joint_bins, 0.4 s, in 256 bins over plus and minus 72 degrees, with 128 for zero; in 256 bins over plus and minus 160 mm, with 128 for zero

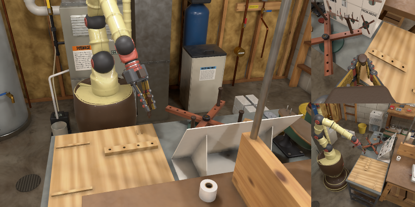R joints 4 -19 31 113 23 26 -38, 547 10 152, 51 13 -85, 27 -96 1, 15. Torso joints 42. Base. Camera 1447 -495 793, -73 44 -52, 51 86 1

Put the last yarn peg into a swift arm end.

110 127 128 127 130 133 122 17 128 128 128 128
